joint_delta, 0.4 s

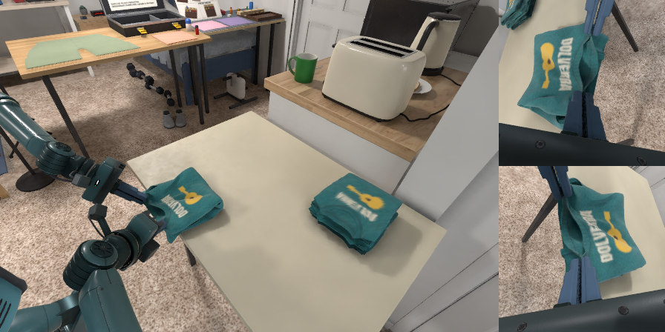R joints 103 49 -90 136 -123 61 2, 432 -54 36, 65 46 -61, 71 -6 71, 2. L joints 132 48 -123 134 -117 33 -1, 434 59 36, 57 -56 -60, -70 5 -71, 3. Torso joints 110. Base. Camera 350 -451 553, 50 55 -67, 75 -66 3

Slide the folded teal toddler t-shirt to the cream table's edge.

R495499497503491501504498 L492502502506486504509499 B500500500
